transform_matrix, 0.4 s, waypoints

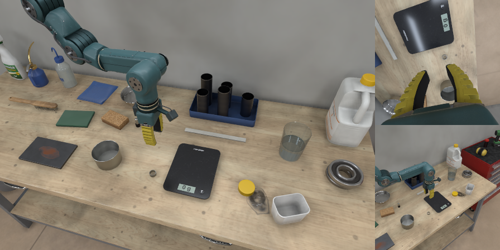R 354 -145 191, -1 0 -100, 0 -100 0, 43. Base. Camera 645 -653 824, -23 66 -72, 96 28 -5
matrix: 1.000 0.000 -0.005 0.354 0.000 -1.000 0.004 -0.145 -0.005 -0.004 -1.000 0.191; gripper: 0.043
base: 0.000 0.000 0.000

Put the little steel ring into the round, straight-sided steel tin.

matrix: 1.000 0.000 0.000 0.329 0.000 -1.000 0.000 -0.175 0.000 0.000 -1.000 0.033; gripper: 0.042
